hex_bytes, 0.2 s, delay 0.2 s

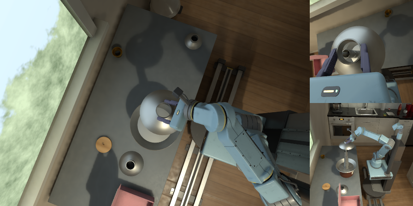R 46 735 74, -75 61 27, 39 6 92, 56. Base. Camera 1950, 0 99 10, 100 0 0

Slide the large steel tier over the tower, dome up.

72A7408B37867FD8105C0800800800
